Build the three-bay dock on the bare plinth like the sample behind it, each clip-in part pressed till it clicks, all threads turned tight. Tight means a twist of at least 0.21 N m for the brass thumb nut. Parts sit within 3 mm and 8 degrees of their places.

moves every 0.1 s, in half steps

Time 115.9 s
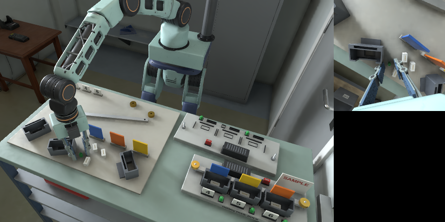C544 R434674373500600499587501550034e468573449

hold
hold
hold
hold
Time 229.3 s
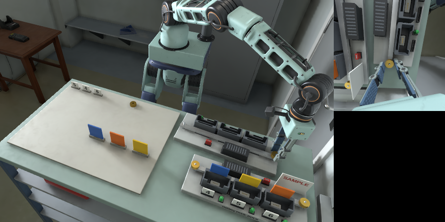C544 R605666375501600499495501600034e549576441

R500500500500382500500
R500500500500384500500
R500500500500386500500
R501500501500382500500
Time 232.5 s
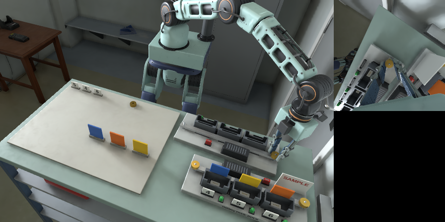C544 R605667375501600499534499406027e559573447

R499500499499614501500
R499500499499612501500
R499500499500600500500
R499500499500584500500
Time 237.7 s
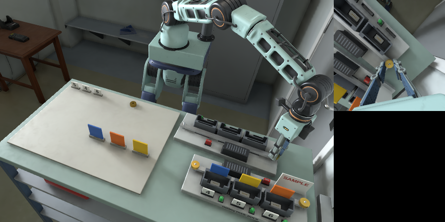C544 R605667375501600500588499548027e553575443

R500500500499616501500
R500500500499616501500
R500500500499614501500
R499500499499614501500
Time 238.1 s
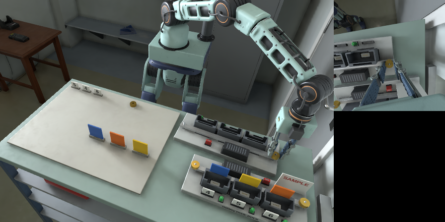C544 R605667375501600500594499465027e556574445

R499500499499614501500
R499500499500614500500
R499500499500616500500
R499500499499614501500
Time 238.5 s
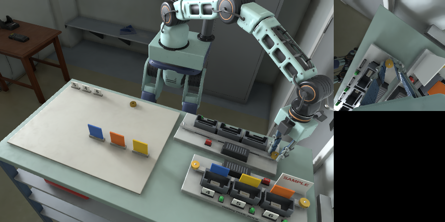C544 R605667375501600500535499406027e560574447

R499500499499614501500
R499500499500614500500
R499500499500602500500
R499500499500582500500
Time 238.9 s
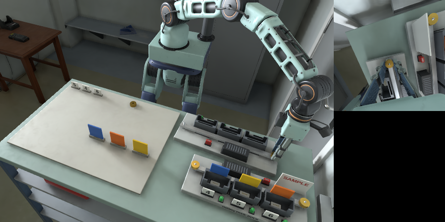C544 R605667375501600499456500410027e563574449

R499500499500548500500
hold
hold
hold
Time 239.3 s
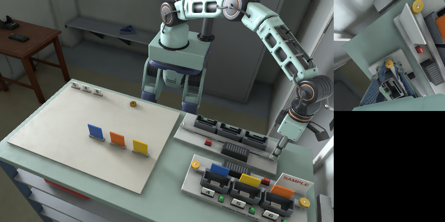C544 R605667375501600499438500422027e564574450

R499500499500472500510
R499500499501442501507
R499500499501412501500
R500502500500394500500
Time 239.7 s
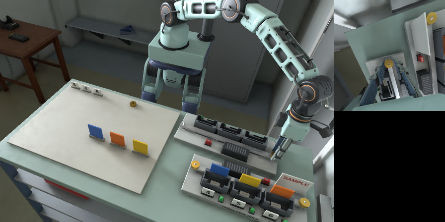C544 R605667375500600500472500404034e563575449

R501500501500384500500
R500498503500382500500
R500500500500384500500
R500500500500384500500
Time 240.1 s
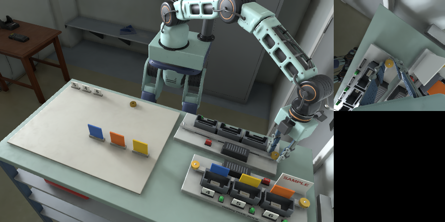C544 R605667375500600499554499416034e559573447

R500500500501382501500
R501500501501382501500
R500502500501382499500
R500502500501382499500e475504485
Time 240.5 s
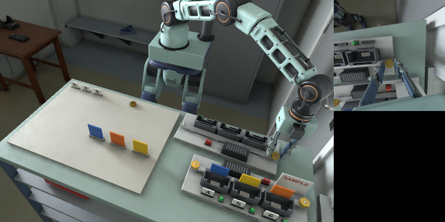C544 R605667375501600499599499488034e556574445

R500500500500384500500
R500500500500382500500
R500500500500382500500
R500500500501382501500
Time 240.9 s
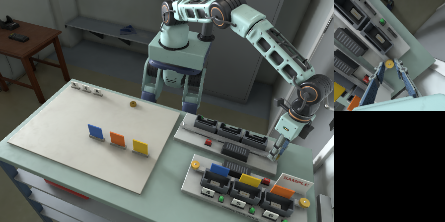C544 R605667375501600499572500569034e552575442

R501500501501384501500
R500500500500384500500
R500500500500384500500
R500500500500382500500
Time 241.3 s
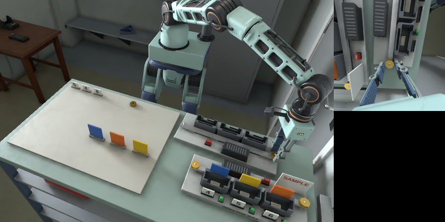C544 R605667375501600499495501600034e549576440

R501500501500382500500
R500500500500382500500
R500500500500382500500
R500500500500384500500
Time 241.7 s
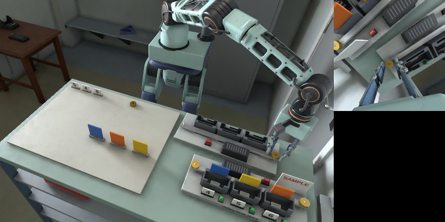C544 R605667375501600499420501560034e546578439

R500500500501382501500
R500500500501386501500
R501500499500404500500
R500500500500434500486
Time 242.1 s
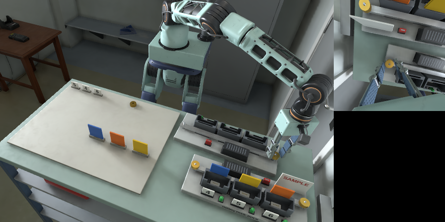C544 R605667375500600499401500483034e545580437

R500502500500496500500
R500502500500556500500
R500500500499594499500e503492503
R500500500499612499500
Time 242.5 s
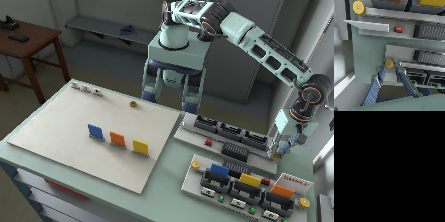C544 R605667375500600499401500511027e545579438

R500500500500616500500
R500500500500618500490
R500500500500618500500
R500500500500618500500
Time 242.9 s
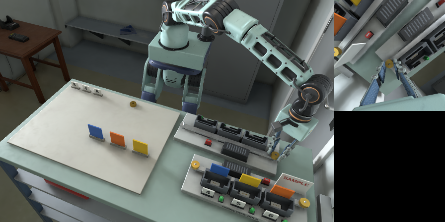C544 R605667375501600500444501583027e548577439

R500500500500620500500
R500500500500620500500
R500500500499620501500
R500500500499618501500
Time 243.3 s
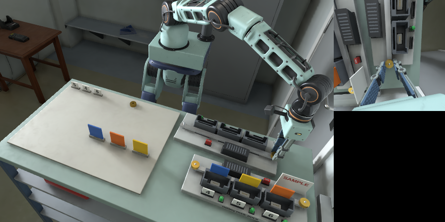C544 R605667375501600499529500596026e551576441

R500500500500618500500
R499500499500612500500
R499500499500588500500e506498503
R500500500500560500500
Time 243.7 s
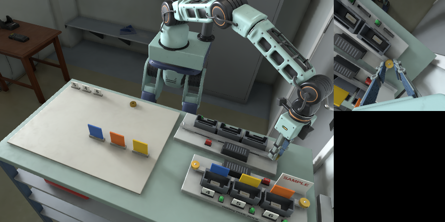C544 R605667375501600499589500547026e553575443

R500500500500548500500
R499500499500546500500
R499500499500546500500
R499500499500548500500
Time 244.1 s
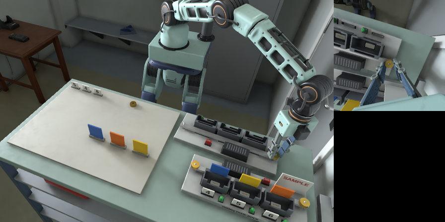C544 R605667375501600500599499513026e554574444

R500500500499548501500
R500500500499546501500
R499500499500546500500
R499500499500546500500
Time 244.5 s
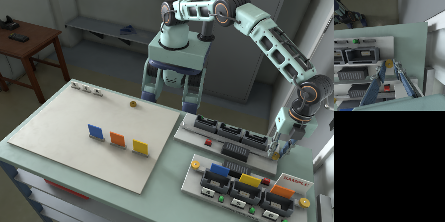C544 R605667375501600499598499478026e556574445

R499500499500546500500
R499500499500546500500
R499500499500548500500
R499500499499546501500
